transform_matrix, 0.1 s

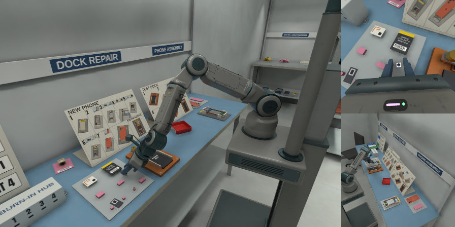R 552 462 37, 63 23 -74, 34 -94 0, 28. Camera 46 947 614, 44 -80 -42, -88 -48 -1
matrix: 0.696 0.344 0.630 0.552 0.256 -0.939 0.229 0.462 0.670 0.002 -0.742 0.037; gripper: 0.028

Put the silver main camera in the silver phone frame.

matrix: 0.694 0.352 0.628 0.552 0.262 -0.936 0.234 0.462 0.670 0.002 -0.742 0.026
